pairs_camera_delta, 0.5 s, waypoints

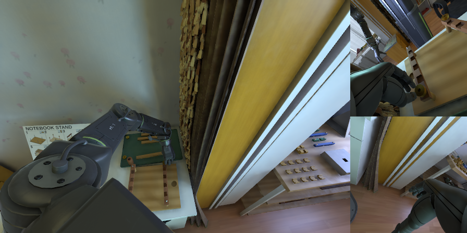R 312 679 540, -3 77 63, 31 -60 74, 81, tips 13 -10 103, 18 89 104, 3 90 105, -11 90 102, -24 88 86. L -48 256 796, 0 71 71, -30 -67 67, 6, tips 12 -30 104, 20 -48 106, 5 -49 105, -8 -34 55, -18 -33 49. Base. Head 35 45. Camera 1596, 0 -71 -70

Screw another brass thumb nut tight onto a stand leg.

R: position x=+0 y=+0 z=+0 | L: position x=+0 y=-6 z=-6 rotation rx=-0.1 ry=-0.2 rz=-0.2 grip=+6 thumb thumb_x=+0 thumb_y=+3 thumb_z=+1 index index_x=+0 index_y=-3 index_z=+0 middle middle_x=+0 middle_y=-3 middle_z=+1 ring ring_x=+0 ring_y=+0 ring_z=+1 little little_x=+0 little_y=+0 little_z=+1 | base forward=+0 left=+0 turn_left=+0.0 | head pan=-0.1 tilt=+0.0
